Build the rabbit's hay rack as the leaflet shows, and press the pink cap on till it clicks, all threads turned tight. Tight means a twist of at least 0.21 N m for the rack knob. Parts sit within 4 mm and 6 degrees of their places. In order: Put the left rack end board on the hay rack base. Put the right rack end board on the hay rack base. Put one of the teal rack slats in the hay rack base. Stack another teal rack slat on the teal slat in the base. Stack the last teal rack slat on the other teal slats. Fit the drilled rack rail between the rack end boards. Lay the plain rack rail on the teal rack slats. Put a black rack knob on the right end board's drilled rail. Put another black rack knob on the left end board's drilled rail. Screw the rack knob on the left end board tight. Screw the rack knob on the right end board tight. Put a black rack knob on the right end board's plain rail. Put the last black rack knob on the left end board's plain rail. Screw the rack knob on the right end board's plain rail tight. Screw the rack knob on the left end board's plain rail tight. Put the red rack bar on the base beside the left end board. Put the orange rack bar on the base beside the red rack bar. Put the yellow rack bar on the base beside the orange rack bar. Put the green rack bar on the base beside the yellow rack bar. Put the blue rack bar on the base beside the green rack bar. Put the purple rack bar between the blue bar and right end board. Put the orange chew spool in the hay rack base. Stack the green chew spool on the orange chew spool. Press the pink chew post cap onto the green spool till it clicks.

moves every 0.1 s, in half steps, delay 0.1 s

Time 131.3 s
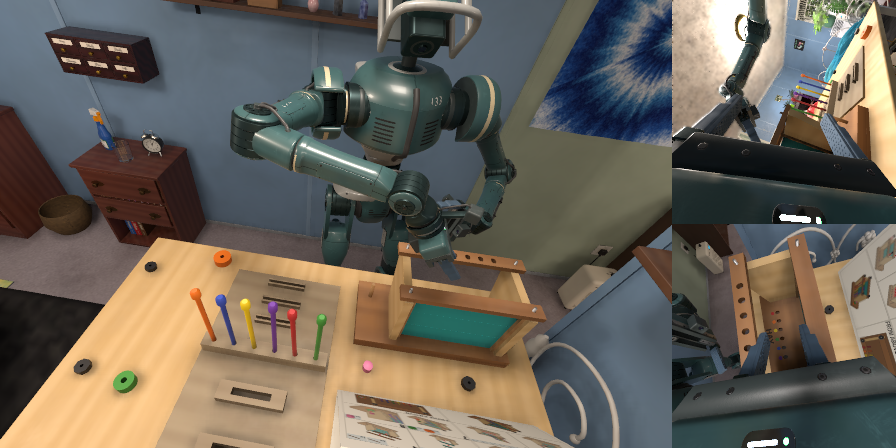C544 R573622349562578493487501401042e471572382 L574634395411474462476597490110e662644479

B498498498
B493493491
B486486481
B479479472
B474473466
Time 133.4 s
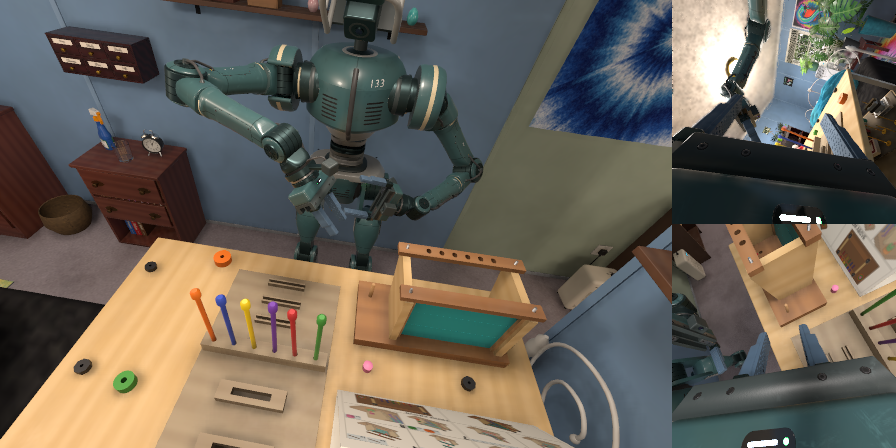C544 R514622375558578478462501407042e423572433 L526634419404474486475597496110e633644479

R487504500
R472510501
R446518501
R423526501
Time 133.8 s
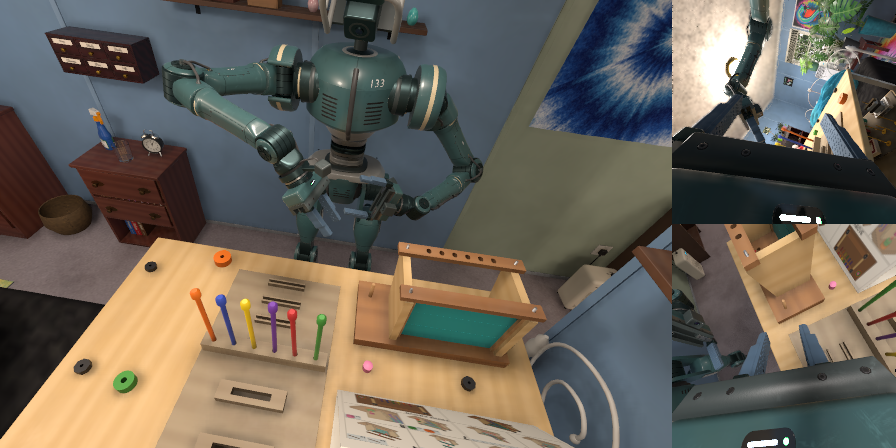C544 R511623375558578478462501407042e420573434 L526634419404474486475597496110e633644479

R406532503
R399532505
R397532505
R396532503e459520549
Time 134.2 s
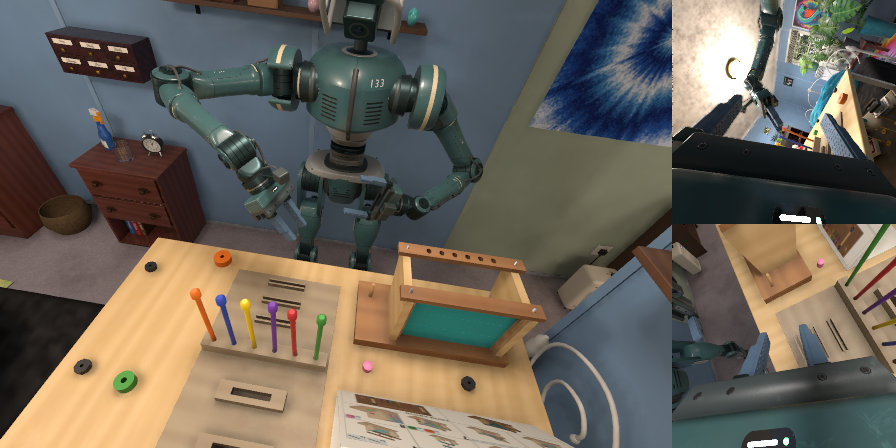C544 R488631376558578478463501407042e409579444 L526634419404474486475597496110e633644479

R395534504
R395534507502500501500
R395534507505502504500
R394532506507506508500
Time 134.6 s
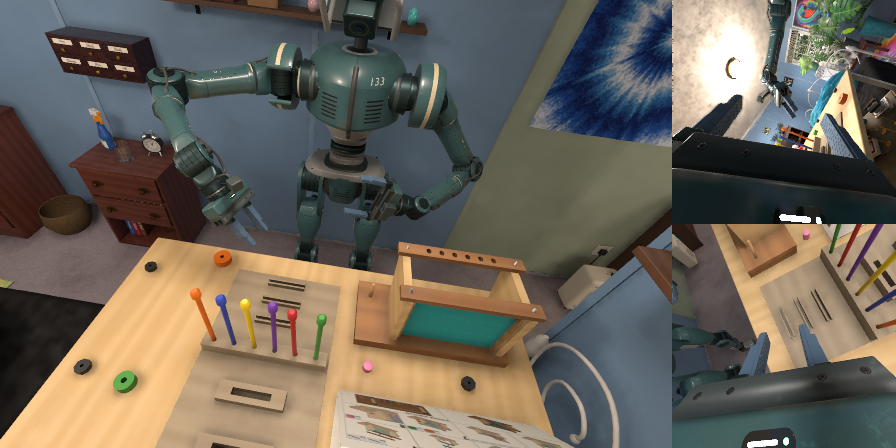C544 R465638377558578478462502407042e401584455 L526634419404474486475597496110e632643479

R393534507515512514500
R391534509521518522500
R391534509523522526500
R390536508523524529500e503488500
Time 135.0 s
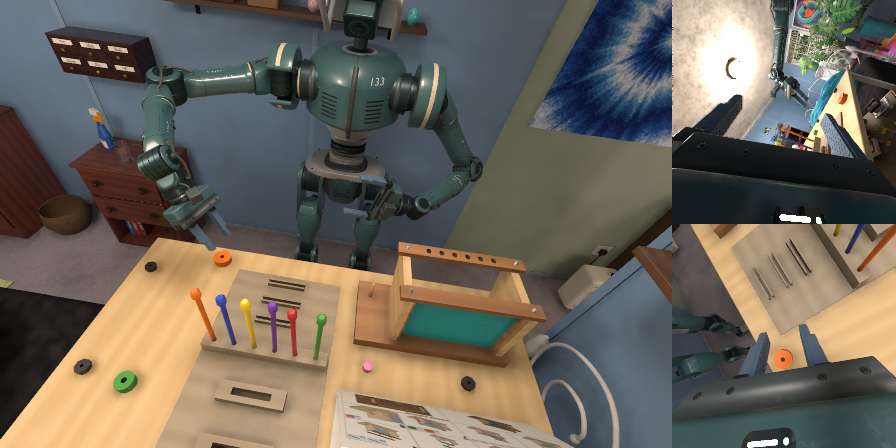C544 R441645379546587483452508412042e398585460 L526634419404474486475597496110e632643479

R389536509522526530500e505484491
R389532509521528532500
R387534511519528530500
R390536510518526529500
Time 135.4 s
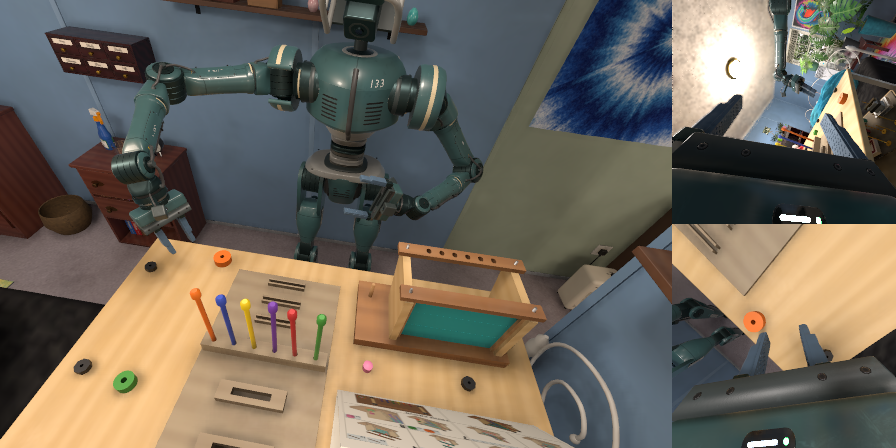C544 R416653381522597491434508426042e399583459 L526634419404474486475597496110e633644479

R399532509515522527500
R410528508510520523500
R435520505505514517500
R462514503503506510500
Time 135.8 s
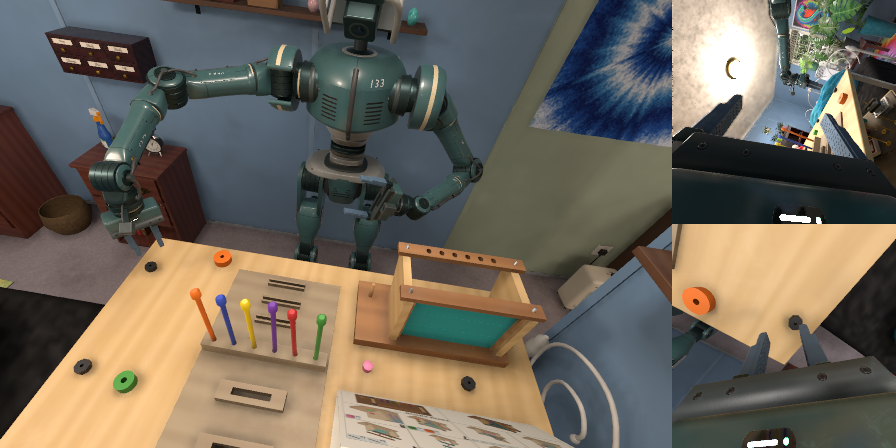C544 R394660383503600499421502439042e400584456 L526634419404474486475597496110e633644479

R482506501502502504500
hold
hold
hold
hold
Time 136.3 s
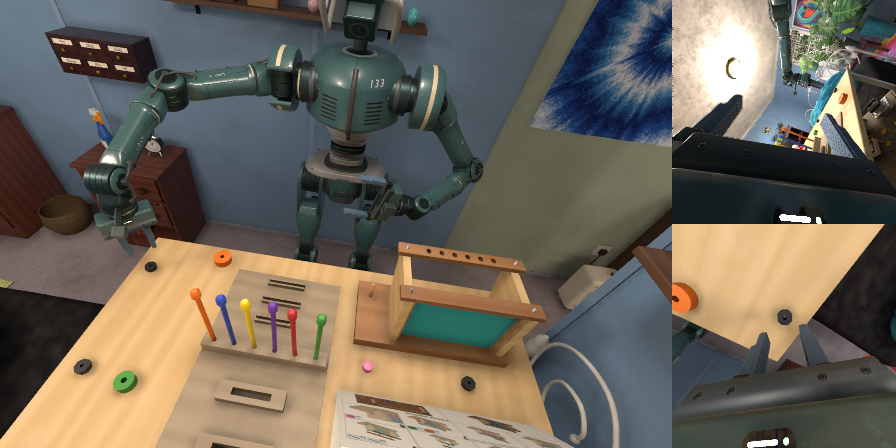C544 R391661383500600500420500440042e401585455 L526634419404474486475597496110e633644479

R500512500499510502506
R500528500499520502500
R499548502500526500500
R499560502500530500500
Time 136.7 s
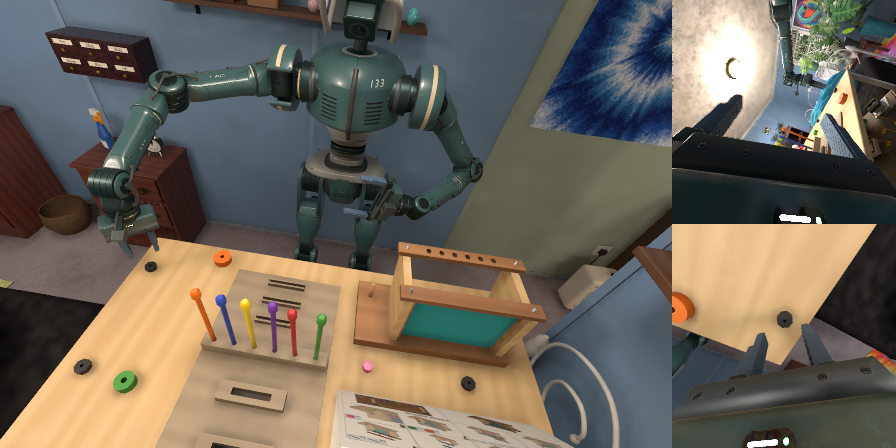C544 R391665384499600500414499448048e401586454 L526634419404474486475597496110e633644479

R498560499500520500500
R498554499498508499500
R501542498
R500526500
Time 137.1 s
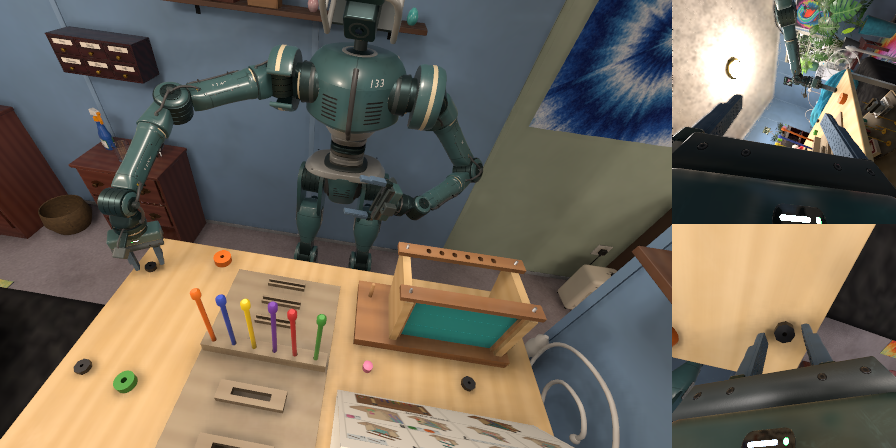C544 R391678384500600500409500459048e404592451 L526634419404474486475597496110e633644479

R500512500
hold
hold
hold
R500500500500500500460
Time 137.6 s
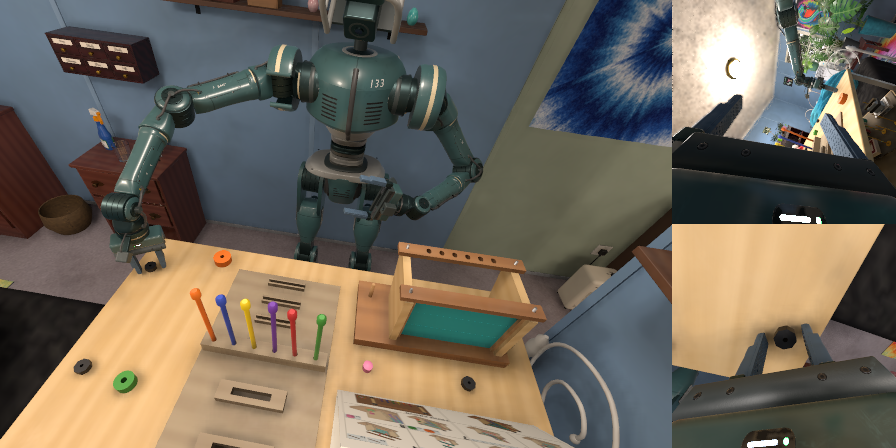C544 R391681384500600499409500459048e404594451 L526634419404474486475597496110e633644479

R500500500500500500460
R500500500500500500460
R500500500500500500463
hold
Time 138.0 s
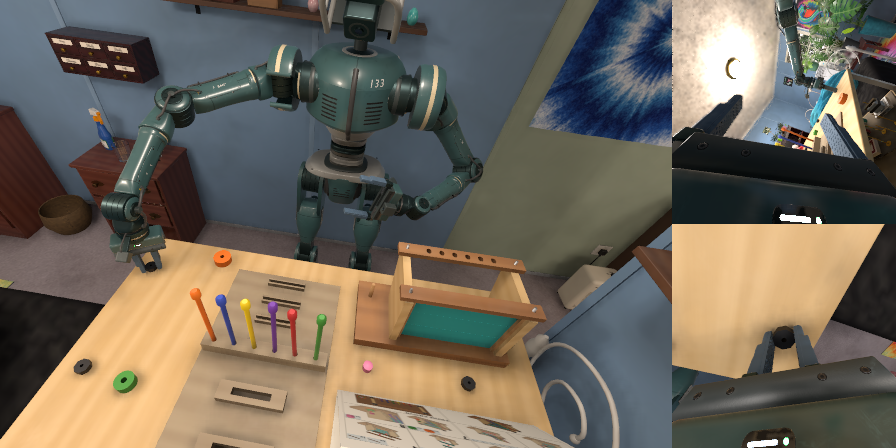C544 R391681384500600499409500459027e404594451 L526634419404474486475597496110e633644479

hold
R500492500
R500480500e497480500
R505466504502500501500e493474502
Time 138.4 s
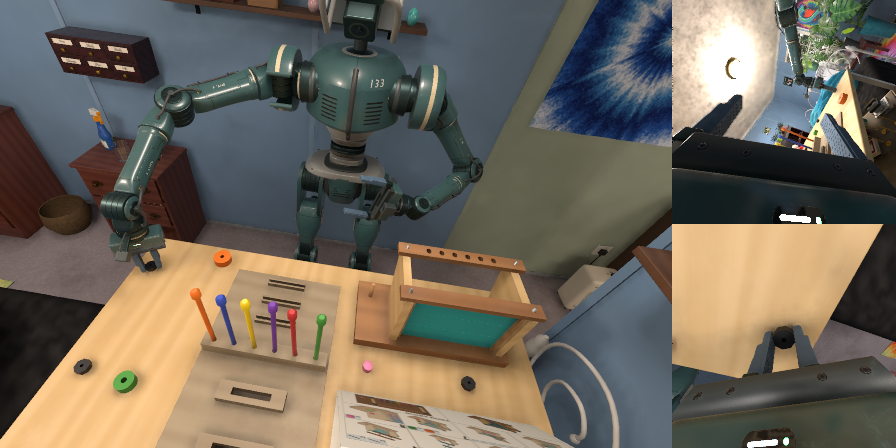C544 R391679383500600499409500459027e404594451 L526634419404474486475597496110e633644479

R511454509504500501500
R527446521506500502500
R548442533508500503500
R565442543509500505500
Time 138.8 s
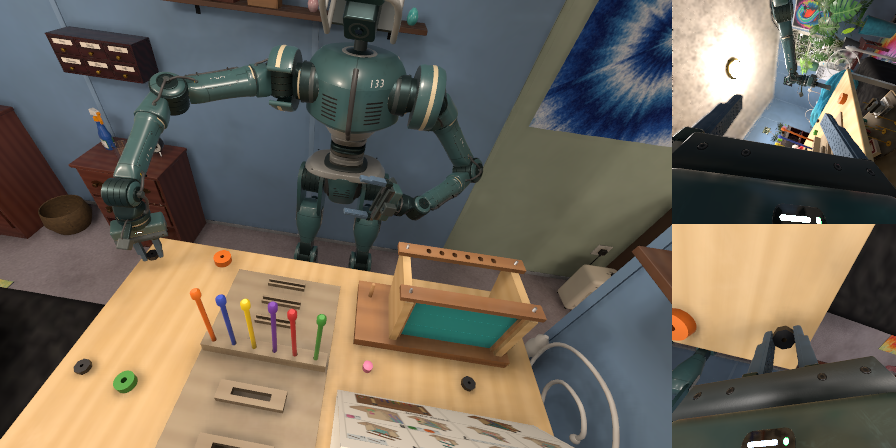C544 R395669387498600502409499459027e402587454 L526634419404474486475597496110e633644479

R576446549510500503500
R579452552510502503500
R582454551509502502500
R585456551509500502500
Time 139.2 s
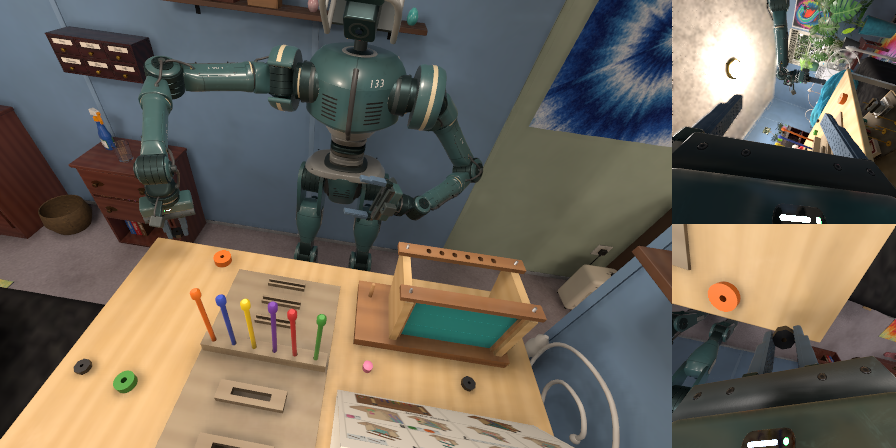C544 R410658396495600508409499459027e398580461 L526634419404474486475597496110e633644479

R583458553509500502500
R583460553509500502500e503480500
R583460553509500502500e505474497
R580460550509500502500e507478491
